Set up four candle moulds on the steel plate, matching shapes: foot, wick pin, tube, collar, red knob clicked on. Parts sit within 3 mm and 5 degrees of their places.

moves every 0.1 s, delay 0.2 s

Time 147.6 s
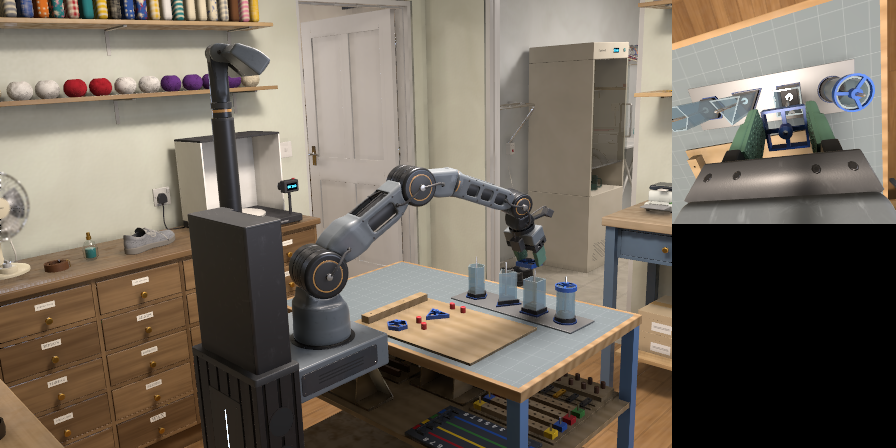C512 R633633693533591527563500422051e542566643

hold
R500501500
hold
hold
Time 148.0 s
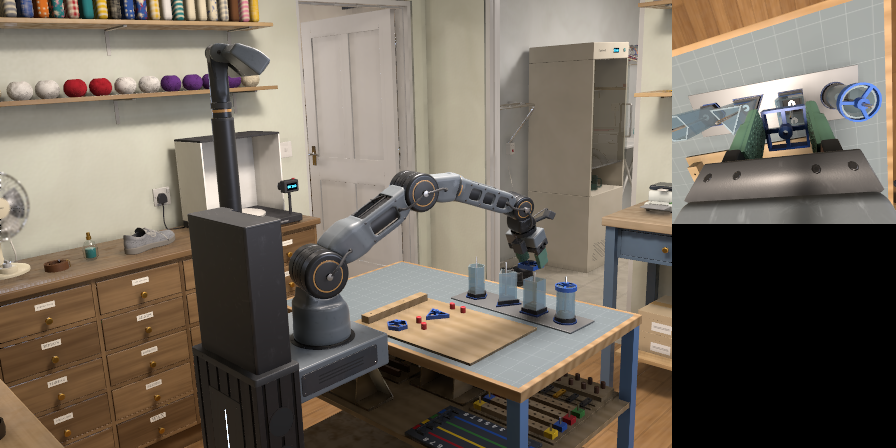C512 R635635695534590527562500422051e544569645

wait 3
R504502500
R508505500
R507507500
R504507500
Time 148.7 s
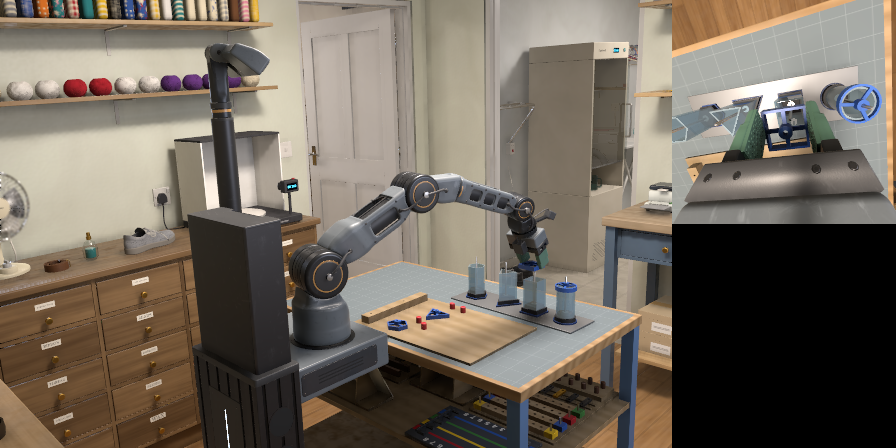C512 R636636695534590527562500422051e545571645

R501505500
R501505500
R500507500
R500509500
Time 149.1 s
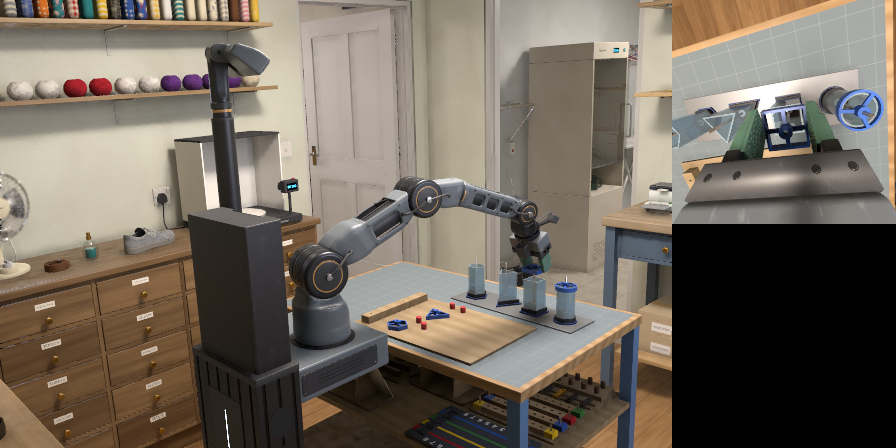C512 R637639695534590527562500422051e546573645

R500511500
R501511500
R500509500
R500506500
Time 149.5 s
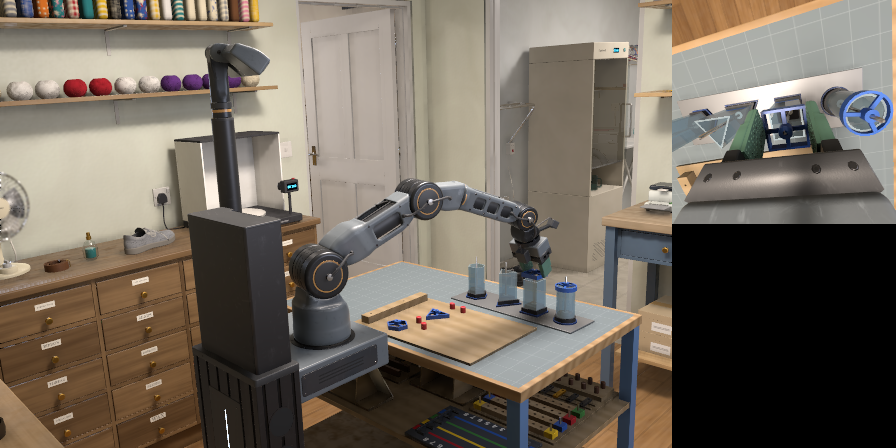C512 R637643695534590527562500422051e547575645

R500506500
R500506500
R500504500
hold
